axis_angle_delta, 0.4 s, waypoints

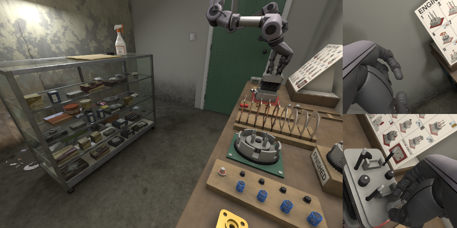R 435 -356 1006, -1 -2 -100, 80 59 -2, 19, tips 15 30 124, 22 64 126, 5 64 125, -11 40 66, -27 38 59. L 430 315 1197, 0 0 -100, -100 0 0, 10, tips 16 -29 108, 22 -64 110, 5 -44 74, -11 -40 66, -27 -38 59. Base. Camera 360 -1369 1143, -45 76 -46, 86 51 1

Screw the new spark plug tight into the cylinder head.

right position: 0.1 -0.1 0.2; rotation: 0.02 0.01 1.00 53.3; gripper: 2.0; thumb: 0.0 -0.1 -0.1; index: 0.0 0.1 -0.1; middle: 0.0 0.1 0.0; ring: 0.0 0.0 0.0; little: 0.0 0.0 0.0
left position: 0.0 0.0 0.0; gripper: 1.0; thumb: 0.0 0.1 0.0; index: 0.0 0.1 -0.1; middle: 0.0 0.0 0.0; ring: 0.0 0.0 -0.1; little: 0.0 0.0 0.0
base: 0.0 0.0 0.0
